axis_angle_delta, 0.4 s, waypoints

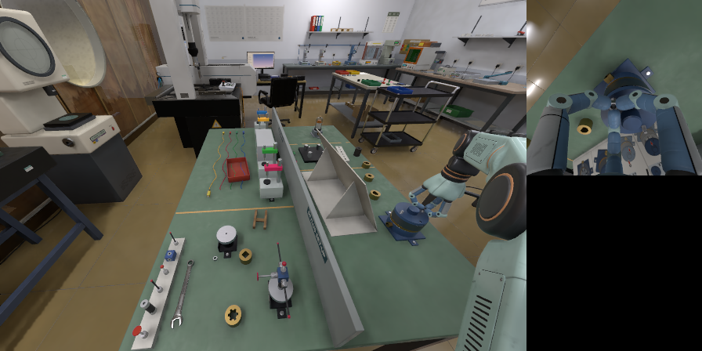R 459 -370 96, 0 0 -100, -34 94 0, 9, tips 0 -14 132, 10 5 132, -11 6 132. Base. Camera 68 207 571, 79 -3 -62, -3 -100 0

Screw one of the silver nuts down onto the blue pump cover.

position: 0.0 0.0 -0.2; gripper: 0.0; thumb: 0.0 0.1 -0.1; index: -0.3 -0.1 -0.2; middle: 0.4 -0.1 -0.2
base: 0.0 -0.1 0.0
